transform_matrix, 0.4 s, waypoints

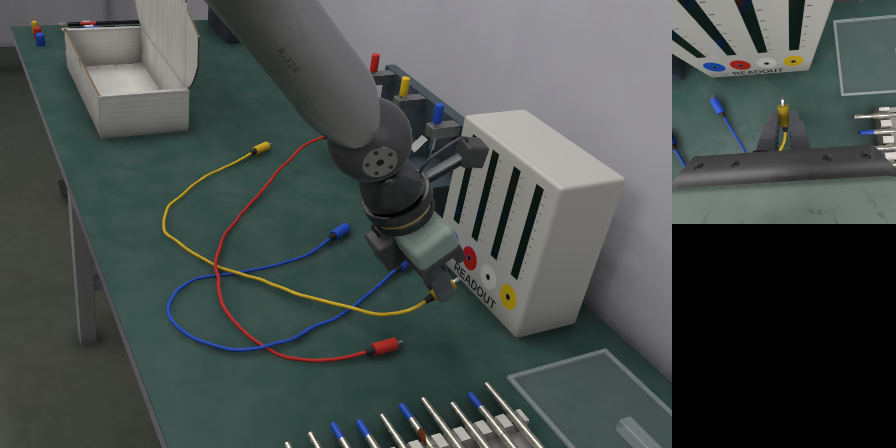R 671 -116 65, 52 1 -85, 2 -100 0, 12. Camera 216 -674 565, 42 74 -53, 90 -43 12
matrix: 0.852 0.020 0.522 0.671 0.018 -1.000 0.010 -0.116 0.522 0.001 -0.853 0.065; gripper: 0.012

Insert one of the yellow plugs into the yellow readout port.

matrix: 0.847 0.006 0.532 0.685 0.007 -1.000 0.000 -0.136 0.532 0.004 -0.847 0.050; gripper: 0.000
